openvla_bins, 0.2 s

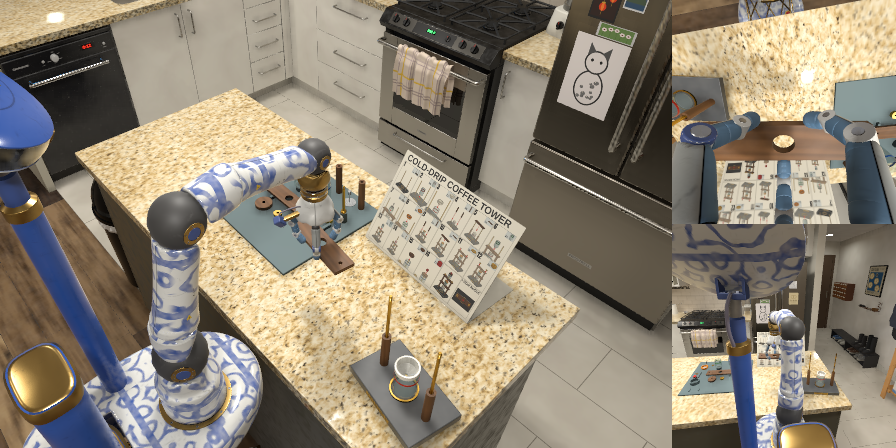R -47 44 1261, 0 72 69, -6 -69 72, 64, tips 0 -39 146, 31 15 146, -40 23 147. Base. Camera 1163, 0 -73 -68

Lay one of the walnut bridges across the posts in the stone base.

152 136 91 128 129 129 88 128 128 128 128 128 128 128 128 128 128 128 128
